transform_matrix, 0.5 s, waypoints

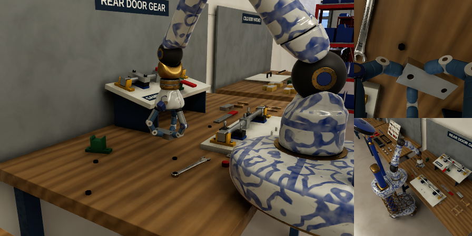R 466 -19 70, 1 1 -100, 98 -21 1, 36, tips 0 -24 131, 24 12 132, -24 12 133. Base. Camera -27 742 376, 50 -82 -26, -85 -52 0
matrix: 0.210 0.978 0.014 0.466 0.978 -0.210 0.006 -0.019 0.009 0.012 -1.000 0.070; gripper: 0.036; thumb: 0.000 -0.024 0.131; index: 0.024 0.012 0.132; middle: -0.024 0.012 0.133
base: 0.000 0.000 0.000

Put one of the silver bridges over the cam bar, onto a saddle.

matrix: 0.087 0.996 0.007 0.395 0.996 -0.087 0.005 -0.196 0.006 0.007 -1.000 0.094; gripper: 0.022; thumb: 0.000 -0.020 0.129; index: 0.010 0.008 0.124; middle: -0.009 0.007 0.124
